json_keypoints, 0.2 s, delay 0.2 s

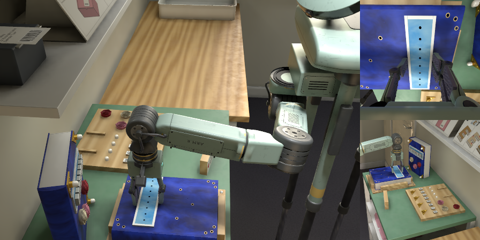R 633 368 91, 0 1 -100, 100 0 0, 56. Base. Camera 473 1080 867, 8 -81 -58, -100 -10 -1
{"arm": {"points": [633.5, 367.4, 211.4, 595.5, 368.1, 91.5, 671.0, 368.0, 91.3]}, "base": [0.0, 0.0, 0.000]}

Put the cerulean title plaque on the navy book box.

{"arm": {"points": [633.5, 366.9, 214.9, 598.3, 367.5, 95.0, 668.1, 367.4, 94.8]}, "base": [-0.1, -0.2, 0.000]}
